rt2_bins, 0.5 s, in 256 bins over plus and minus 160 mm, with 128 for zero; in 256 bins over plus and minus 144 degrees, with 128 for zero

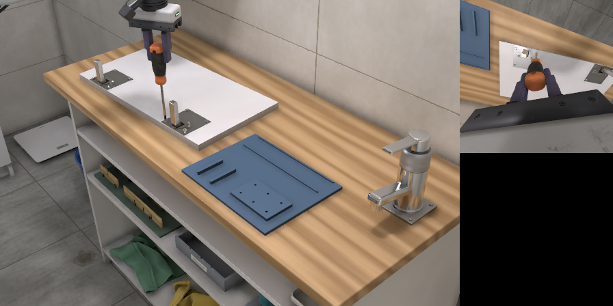R 741 285 196, 0 0 -100, -75 66 0, 31. Camera 481 -944 778, 27 78 -57, 94 -35 -4

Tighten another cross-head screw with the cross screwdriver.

0 128 124 128 128 128 73 205
